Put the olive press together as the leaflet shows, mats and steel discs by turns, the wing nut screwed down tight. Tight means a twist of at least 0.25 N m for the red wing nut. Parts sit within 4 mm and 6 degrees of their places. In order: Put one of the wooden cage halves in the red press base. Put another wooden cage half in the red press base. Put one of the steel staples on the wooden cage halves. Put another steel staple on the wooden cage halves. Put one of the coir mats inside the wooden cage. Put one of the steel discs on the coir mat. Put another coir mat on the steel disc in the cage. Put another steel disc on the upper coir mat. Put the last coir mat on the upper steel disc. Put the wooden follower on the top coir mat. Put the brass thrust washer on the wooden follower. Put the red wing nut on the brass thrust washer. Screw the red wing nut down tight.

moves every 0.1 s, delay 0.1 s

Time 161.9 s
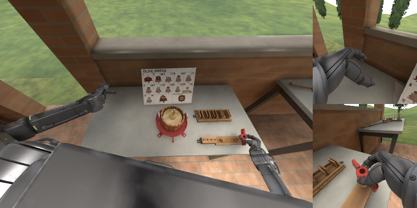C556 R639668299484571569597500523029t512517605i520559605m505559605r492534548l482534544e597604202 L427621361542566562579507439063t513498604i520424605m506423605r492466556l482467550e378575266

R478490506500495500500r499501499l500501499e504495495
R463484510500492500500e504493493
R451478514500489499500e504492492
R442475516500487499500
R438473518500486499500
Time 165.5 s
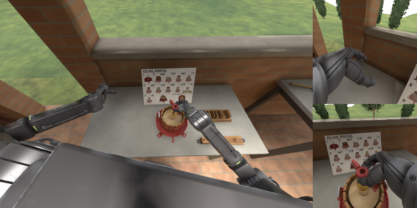C556 R526629332443576531547500588029t511517604i520559605m505559606r491536547l482535543e587615240 L427622361542566562579507439063t513498604i520424605m506423605r492466556l482467550e378575266

R500506499
R501506499
R501506499
R501506498
R501506498
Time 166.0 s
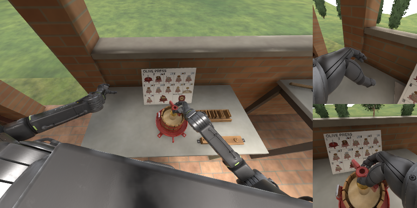C556 R526633332443576531547500588029t512517605i521559605m505559605r491536547l482535543e586615239 L427622361542566562579507439063t513498604i520424605m506423605r492466556l482467550e378575266

R501506498
R501505499
R500504499
R501503499
hold
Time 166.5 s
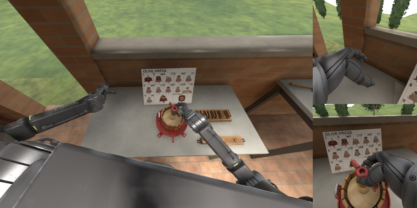C556 R526635332443576531547500588029t512517605i521558605m505559605r491536547l482535543e586615238 L427622361542566562579507439063t513498604i520424605m506423605r492466556l482467550e378575266

R500500499
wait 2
Rt502519495i498491498m500491497
R500499499t500503500i500498500m500498500
Rt500499500i500501500m500501500
Rt500499500i500501500m500501500
Rt500499500i500502500m500502500
R500498499t500498500i500503500m500502500
R500493499t501494500i500507500m500507500r500499502l500499502
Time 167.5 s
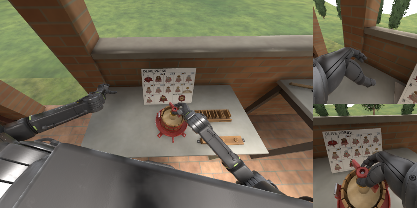C556 R526635332443576531547500588034t512514605i521561606m505562606r491536547l482535543e586615238 L427622361542566562579507439063t513498604i520424605m506423605r492466556l482467550e378575266

R501485499500499500500t501493500i500509500m500509500r500499503l500498503
R504475497499496497500t500495500i499506500m500506500r500497504l501498505
R507469496499491493500t500499500r500499505l500500503e522484518
R513471493499482486500l500500503
R519479490498474480500r500501503
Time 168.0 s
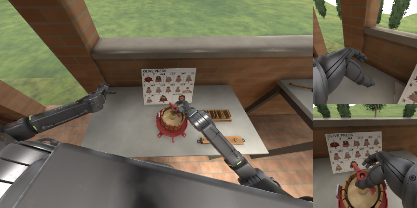C556 R528627332445579527542498591048t513508605i520569606m505569606r491533552l482534547e592611243 L427622361543566562579507439063t513498604i520424605m506423605r492466556l482467550e378575266

R523487488498469476500r500500502
R524493487498467474500r500500502l501500501
R523498487498466474500
R522501487497467474500
R520504488497471477500l500499501
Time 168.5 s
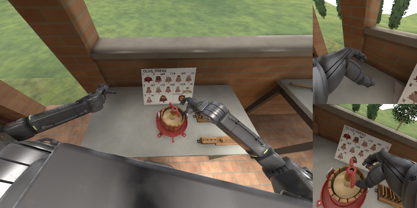C556 R537623326469595505496494600047t513509605i520569606m505569606r492534555l482533549e607595249 L427621361542566562579507439063t513498604i520424605m506423605r492466556l482467550e378575266

R517506490498476481500
R511505493498484488500
hold
hold
hold
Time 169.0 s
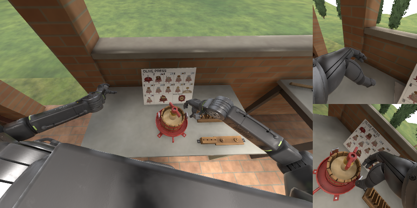C556 R543626323490599497469500595047t513509605i520569606m505569606r492534555l482532550e610590251 L427621361542566562579507439063t513498604i520424605m506423605r492466556l482467550e378575266

hold
Rt504502500i500503500m501501500
Rt526516499i501513499m501510501r500499504l501500501
Rt543535488i502531492m500526500r499507529l500500511
Rt541553473i502544480m499543491r495543545l493519534
Rt516560462i501535479m498543484r494580527l484553531
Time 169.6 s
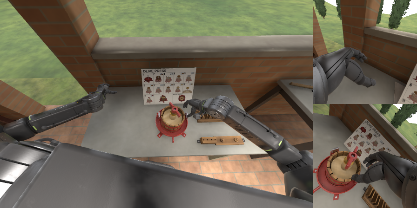C556 R543626323490599496468500595046t547530601i521591602m505587607r491534573l482532557e610590251 L427621361542566562579507439063t513498604i520424605m506423605r492466556l482467550e378575266

Rt492549466i501520484m499532481r495580498l483568509
Rt485528481i500507492r498549481l488550491
Rt489510494i501503496m500505495l496520489
Rt495498505i501498501m500480513r500496503
Rt495490511i502489510m500433514r502455518l503481510
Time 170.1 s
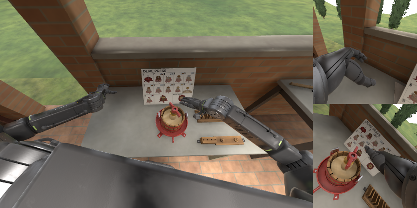C556 R543626323490599496468500595020t548586564i523616587m504622591r486619585l465598576e610590251 L427621361542566562579507439063t513498604i520424605m506423605r492466556l482467550e378575266

Rt489485514i502480514m500411482r505419498l511446505
Rt482484511i502485510m501432452r506423463l516435478
Ri501490506r504456451l512454463
Rl507485465
Rt497497501i500498500m500501494r500500489l503499487
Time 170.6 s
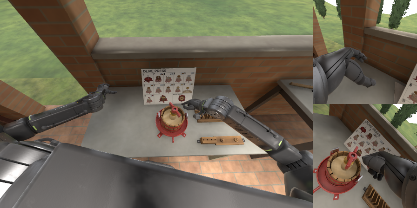C556 R543626323490599496468500595000t529568579i525595602m505533558r492531558l480530556e610590251 L427621361542566562579507439063t513498604i520424605m506423605r492466556l482467550e378575266

Rt499498501i500499500m500501497r500501495l501500495
R501502499i500501499l500501497
R501507498t500499500i500499500m500500499l500500498
R501513497r500500499l500500499
R501519495
